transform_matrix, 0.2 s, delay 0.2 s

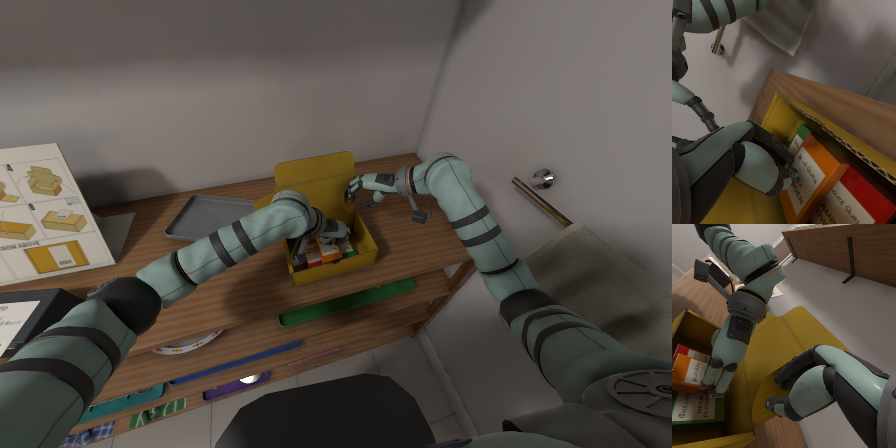R 515 -149 1009, 26 31 -91, 46 79 40, 18, tips 13 24 104, 18 55 105, 4 55 105. L 478 -81 909, 28 2 -96, -10 99 -1, 8, tips 12 -30 102, 17 -47 102, 4 -55 105. Base. Head -10 45. Camera 111 -15 1417, 64 -12 -76, -18 -98 1
right matrix: -0.848 0.462 0.261 0.515 0.527 0.790 0.313 -0.149 -0.061 0.403 -0.913 1.009; gripper: 0.018; thumb: 0.013 0.024 0.104; index: 0.018 0.055 0.105; middle: 0.004 0.055 0.105
left matrix: -0.956 -0.100 0.276 0.478 -0.099 0.995 0.020 -0.081 -0.276 -0.008 -0.961 0.909; gripper: 0.008; thumb: 0.012 -0.030 0.102; index: 0.017 -0.047 0.102; middle: 0.004 -0.055 0.105
base: 0.000 0.000 0.000
head: -0.177 0.786

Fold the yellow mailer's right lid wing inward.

right matrix: -0.734 0.573 0.364 0.543 0.675 0.677 0.294 -0.127 -0.078 0.462 -0.884 1.010; gripper: 0.019; thumb: 0.013 0.025 0.105; middle: 0.004 0.057 0.106
left matrix: -0.957 -0.101 0.273 0.479 -0.098 0.995 0.025 -0.080 -0.274 -0.002 -0.962 0.902; gripper: 0.019; thumb: 0.013 -0.024 0.104; index: 0.017 -0.055 0.105
head: -0.176 0.786
